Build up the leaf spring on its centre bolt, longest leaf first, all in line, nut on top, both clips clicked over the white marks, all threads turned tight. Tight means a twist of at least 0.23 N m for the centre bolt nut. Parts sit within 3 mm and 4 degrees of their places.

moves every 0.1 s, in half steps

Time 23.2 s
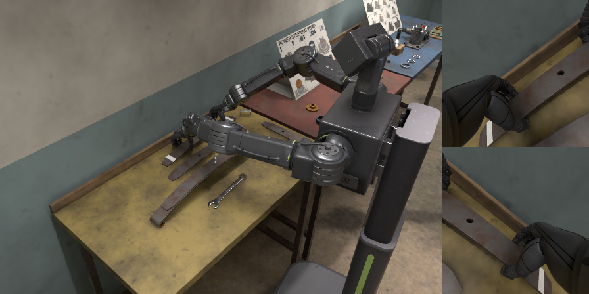C538 R496753614494599492423500564049t513508605i518570606m503569605r489571603l477572592e585674608 L465753576507599508577500437049t513492605i517430606m503431605r489431602l477429592e505681491

Rt500503500i500496500m500495500r500495500l500496500 Lt500497500i500504500m500505500r500505500l500505500
Rt500504500i500495500m500495500r500495500l500496500 Lt500496500i500505500m500501500r500505500l500505500
Ri500495500m500500499r500495500l500496500 Lt500496500i500505500m500499500r501500500l500505500
Rt500499500i500498500m500501500r500494499l500496500 Lt500499500i500501500m500501500r500501500
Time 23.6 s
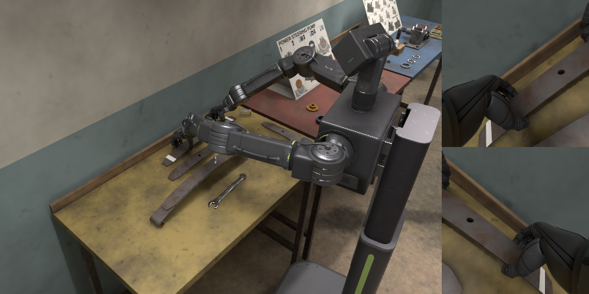C538 R496754614493599492423500564042t513510605i518565606m503566606r489565603l477566592e584675608 L464754576507599508577500437043t513489605i517434606m503433605r489434603l477436592e505682491

Rt501512498i500494499m500496499r500498499l500495500 Lt501487498i500506499m500505499r500502499
Rt502526494i500487497m500492498r501496499 Lt502474494i500513497m500508498r500504499l500501500
Rt503535489i499482495m500489497r501496499 Lt503466490i500518496m500510498r501505499
hold
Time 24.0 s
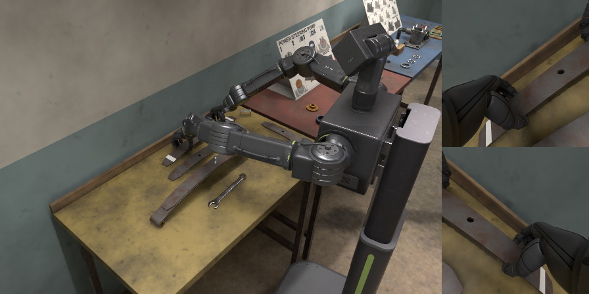C538 R496754614493599492423500563039t513513604i517564605m503565605r490565602l477561592e584675608 L465754576507599508577500436039t513487605i518435605m503435605r490434602l477438592e505682491

Rt503534489i499481495m501488497r500495499l500498500 Lt503466489i499520495m501512497l500503500
hold
hold
Rt503534489 Lm500512497r500505499
R503496499500500500500
L502496497
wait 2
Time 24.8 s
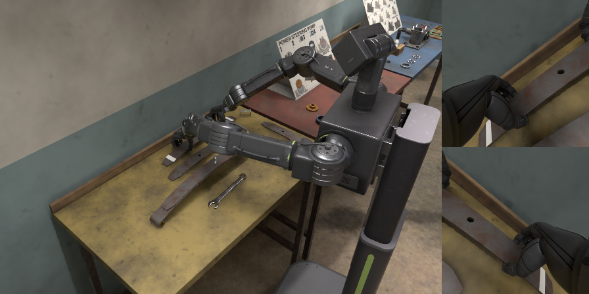C538 R496754614494599491422500563039t513513605i517564605m504564605r489565602l477560592e585675608 L465754576507599508577500436039t513487605i517435605m503435605r490434602l477440592e505682491

R502486497 L503484495500498500500
R506474492 L505472489
R509458475 L510458473e482476466
R519446453 L517446452e471466442
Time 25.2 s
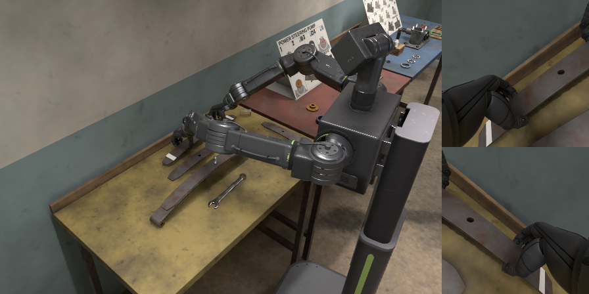C538 R496751613494599491422500563039t513513605i517564605m504565605r489565602l477560592e586673609 L465751575507599508577500437039t513487605i517435605m503435605r490434602l477440592e504679489

R528432428 L527432427
R536428406 L533426407
R539426397e510452499 L538426396500502500500
R541428390e506450494 L538428391
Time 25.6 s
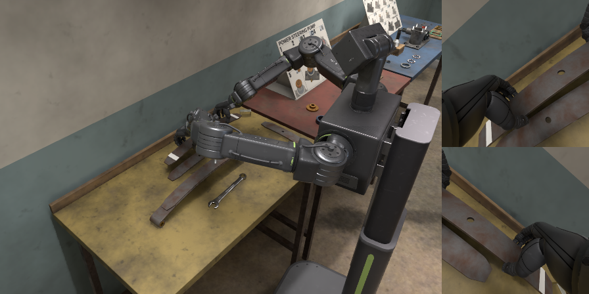C538 R502739598493599492423500563039t513513605i517564605m504565605r489565602l477560592e589665610 L470739559506599509577501436039t513487605i517435605m503435605r490434602l477440592e498669472

R541428391500502500500e498452489 L539428389
R541430391e492452483 L539428389
R542434389 L540434388
R544444385 L543444384
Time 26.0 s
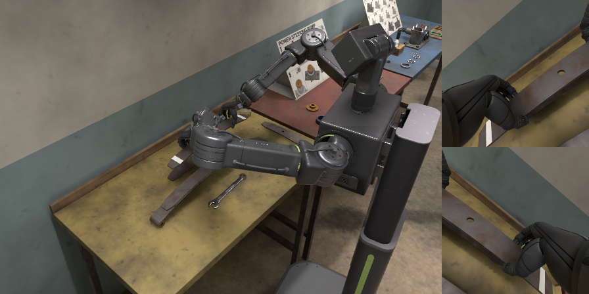C538 R508728579492599492423499564039t513513605i517564605m504565605r489565602l477560592e589657608 L477728541506599509577501436039t513487605i517435605m503435605r490434602l477440592e497661452

R547464382 L545466381e519484383
R547486378 L544486378e525498382
R548504376498502499500e443478448 L545504377498502499500e530512381
R547514378e433462427 L544514378e539524382
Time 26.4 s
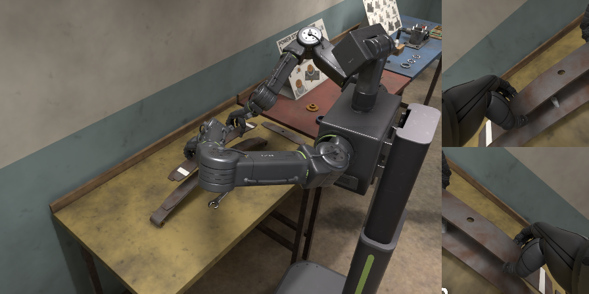C538 R516726559492599492423499564039t513513605i517564605m504565605r489565602l477560592e583653603 L484726521506599509576501436039t513487605i517435605m503435605r490434602l477440592e501660431

R546518387e432456417 L543518387e545534388
R541518402e441472425 L539518401e546544401
R528510435 L527510434e532536437
L516504468
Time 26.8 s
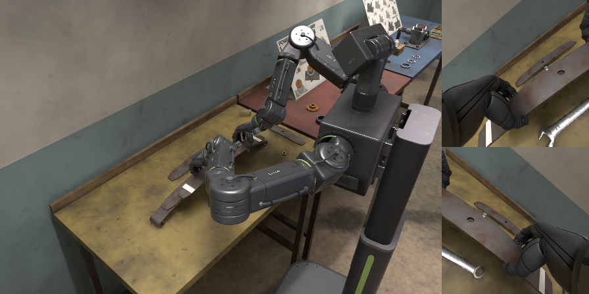C538 R521729543492599492424499564039t513513605i517564605m504564605r489565602l477560592e573647590 L489729505506599509576501435039t513487605i517435605m503435605r490434602l477440592e508667413

L508500491
R506498502 L504498501498500499500
Rt501534489i500481496
hold
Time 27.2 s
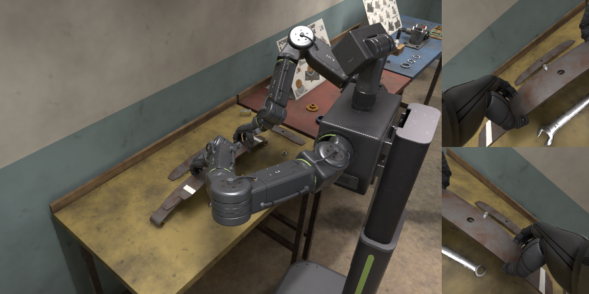C538 R521729543493599491423500564039t513513605i517564605m504565605r489565602l477560592e572647590 L489729505507599508576500435039t513487605i517435605m503435605r490435602l477440592e508668412

hold
hold
hold
hold
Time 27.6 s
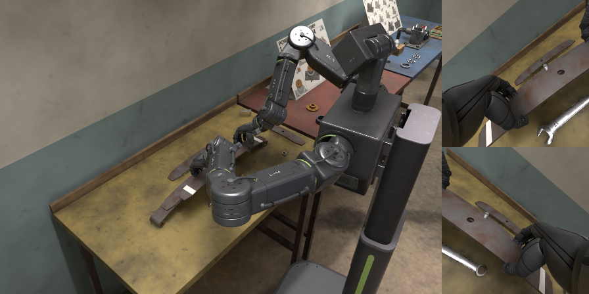C538 R521729543493599491424500564039t513513605i518564605m504565605r489565602l477560592e572647590 L489729505507599508576500435039t513487605i517435605m503435605r490435602l477440592e509668412

L502496501
hold
hold
R483496518 L483496518
R465498535501502498500 L464498533
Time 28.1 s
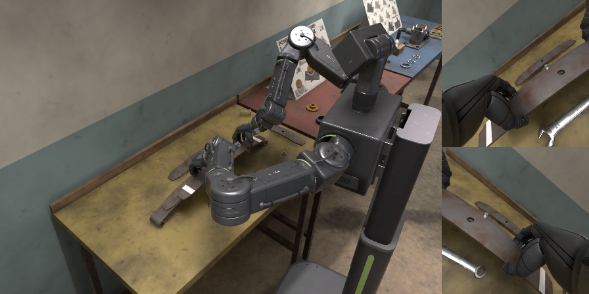C538 R520729544493599491424500564039t513513605i518564605m504565605r489565602l477560592e572647590 L488730506507599508576500435039t513487605i517435605m503435605r490434602l477440592e508667413

R450498546 L450498546
R453500546 L450500546
R466504533e503508507 L467504531
R486508517e497508501 L486506515e492498523
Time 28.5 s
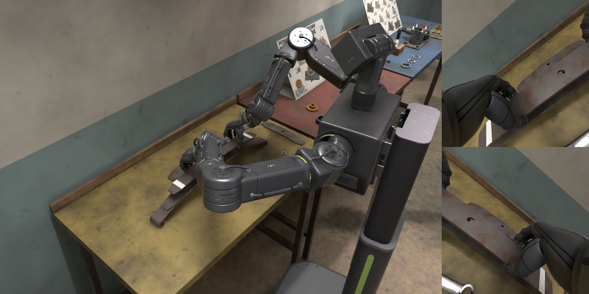C538 R513730550494599492424501565039t513513605i518564605m504565605r489565602l477560592e573649592 L480731513508599508576499435039t513487605i517435605m503435605r490434602l477440592e504666421

R498510506e495510497 L498510503e494500513
R503512499e494512498 L503510499e496502509
Re496510499 L503508499e496502507
hold
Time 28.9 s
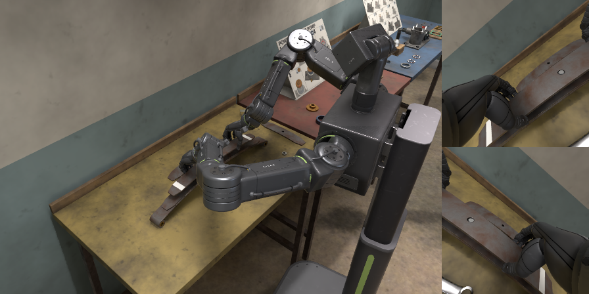C538 R512733551494599492424500565039t512513605i518564605m504565605r489565602l477560592e572651592 L479733513507599508576500435039t513487605i517435605m503435605r490434602l477440592e503667422

L502498501500500500500
R504496501 L503496499
Li500519496r499505500
R504496501
hold
hold
R505496503
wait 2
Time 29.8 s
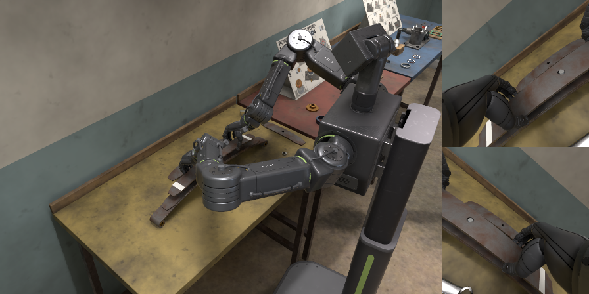C538 R512733551494599492424500565039t513513605i518564605m504565605r489565602l477560592e572651592 L479733513507599508576500435039t513487605i518435606m503435605r489435602l477440592e503667422

R506512502 L503510499
R506526502 L503526499
R506532502 L503532499
R503530502t502527493i500485497m499491498r500497500e489520495 L503528499t502473493i500515497m500509498r500504499
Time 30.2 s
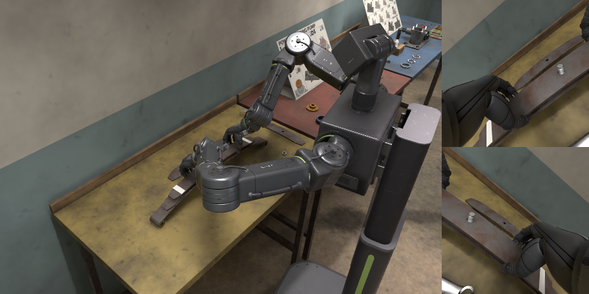C538 R512737551494599492424500565039t513513605i518564605m504565605r489565602l477560592e571654592 L479737513507599508576500435039t513487605i518435606m503435605r489435602l477440592e502668423

R503520502t500509499i500495500m500497500r500499500e492510494 L503518499t501491499i500505500m500503500r500501500
Rt500499500i500501500m500501500r500501500l500501500 Lt500501500i500499500m500499500r500499500l500499500
Rt500499500m501501500r500501500l500502500 Lt500501500r500498500l500498500
Rt500498500i500502500m500502500r500502500l500503500 L504502501t500501500i500498500m500498500r500498500l500497500
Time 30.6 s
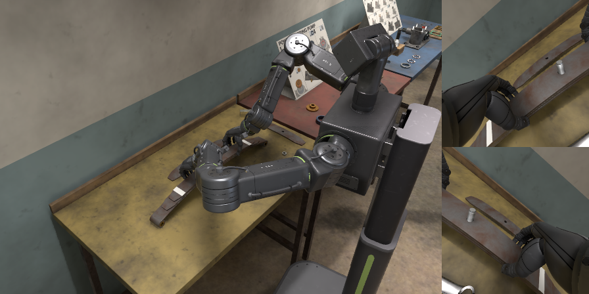C538 R512739551493599492424500565043t513511605i518566606m504567606r489567602l477561592e570655591 L479739513507599508576500435043t514489605i518433606m503433606r489433602l477439592e502669423

Rt500498500i500502500m500502500r500502500l500503500 Lt500502500i500498500m500498500r500497500l500497500
Rt500494500i500505500m500505500r500505500l500507500 Lt500506500i500495500m500494500r500495500l500493500
Rt500493500i500508500m500508500r500508500l500513500 Lt499508499i499492499m500492499r500492500l500487500
Rt500495500i500505500m500505500r500505500 Lt499505500i499495500m500495500r501495500
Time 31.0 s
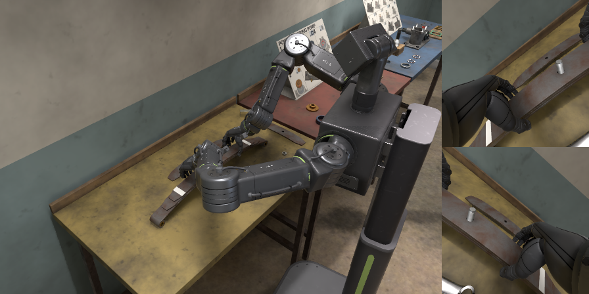C538 R512740551494599492424500565056t513505605i518573606m504573606r489573602l477572592e570655591 L480740513507599508576500435056t513495605i518427605m503426605r488426603l476427592e502670424

Rt500499500
Lt500499500
Lm500501500
Lr500501500
R499488509t500502500i499501500r500499500 L497488508t500499500i500499500l500501500
R490468522t500509500i499497500m500498500 L490468522t500493500i500502500m500502500
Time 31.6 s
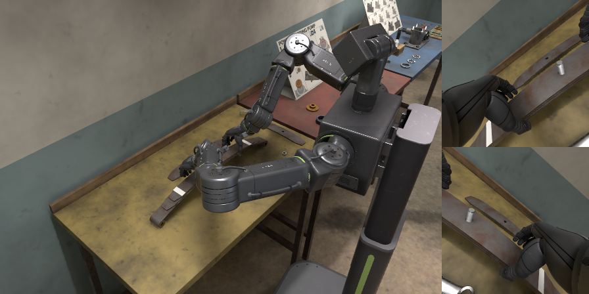C538 R512739552494599492424500565055t513506605i518574606m504574606r489574602l477575592e570655592 L479739514507599508576500435056t513495605i517426606m503426606r489426603l477426592e502669424

R478456545t500502500i500501500m500499500 L478454545t500499500i500500499m500501500
R464454570t500509500i500496500m500497500r500495500l500497500 L464454570t500496500i500501500m500501500r500505500l500501500
R454474587t500497500i500500499m500500499r500500499l500499500e530494527 L453470589t500501500r500501500l500499500e472476589
R450498594r500501500l500501500e520510525 L451496597l500499500e476490606
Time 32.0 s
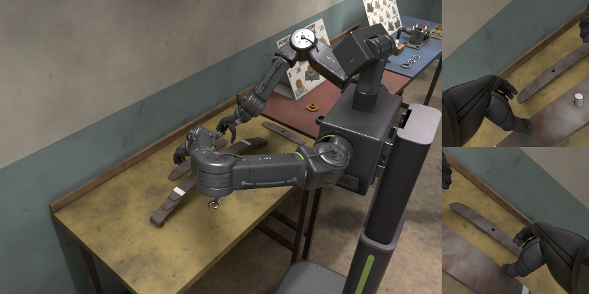C538 R505733563494599492424501565049t513510605i517571605m504572605r489571602l477573592e575652596 L473733525508599508576499435052t513492605i517427606m503428606r489428603l477425592e499666433

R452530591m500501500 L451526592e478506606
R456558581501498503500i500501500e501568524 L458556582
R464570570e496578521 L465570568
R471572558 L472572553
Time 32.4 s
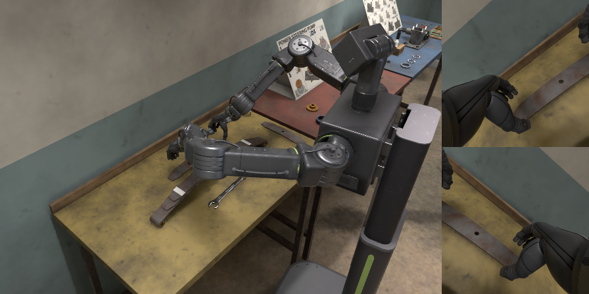C538 R497742577494599492424501564054t513506605i517573605m504573605r489573602l477575592e576660599 L465742539508599508576499435053t513494605i517427606m503428606r489427603l477425592e496668450

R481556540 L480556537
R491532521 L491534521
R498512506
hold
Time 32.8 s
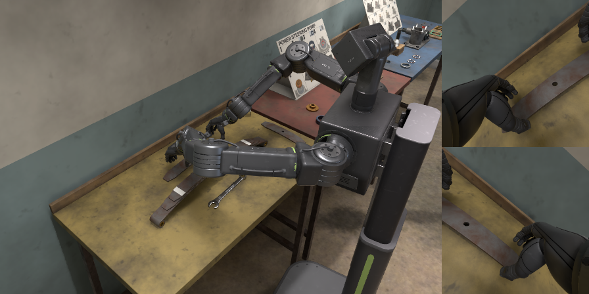C538 R495748581493599492423500564054t513506605i517573605m504573605r489573602l477575592e576666600 L463748543508599508576499435053t513494605i517427606m503428606r489427603l477425592e495673457

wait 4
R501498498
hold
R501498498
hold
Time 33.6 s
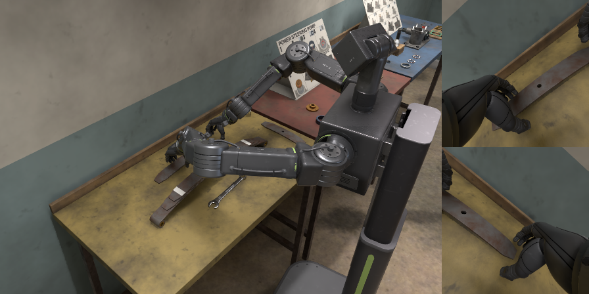C538 R495748581493599492424500564054t513506605i517573605m504573605r489573602l477575592e575666600 L463748543507599508576500435053t513494605i517427606m503428606r489427603l477425592e495673457

hold
R478498493 L477498492500498500500
R453498488 L455498485
R436498481 L438498481
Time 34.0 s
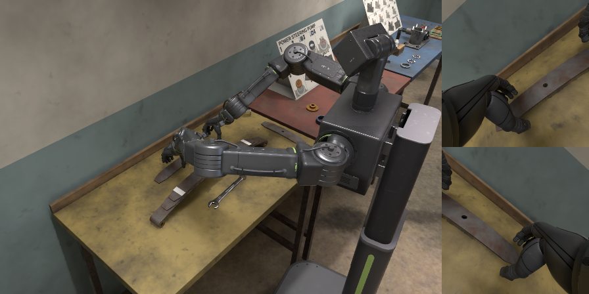C538 R490747580493599492424500564054t513506605i517573605m504573605r489573602l477575592e573667598 L458748542507599508576500435053t513494605i517427606m503428606r489427603l477425592e495674457

R436498481 L438498481
R457498486 L457498486
hold
R497498498 L497496498501498503500
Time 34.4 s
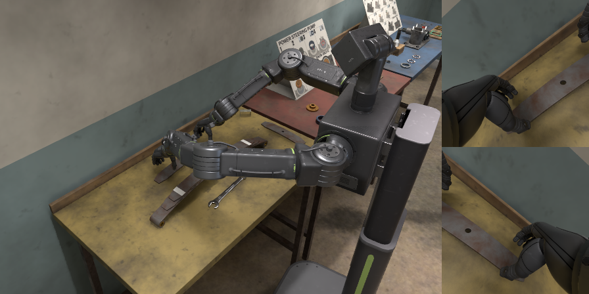C538 R483747578494599492424500564054t513506605i517573605m504573605r489573602l477575592e568670593 L451748540508599508576499435053t513494605i517427606m503428606r489427603l477425592e495675457

hold
hold
R503500499500498500500
hold
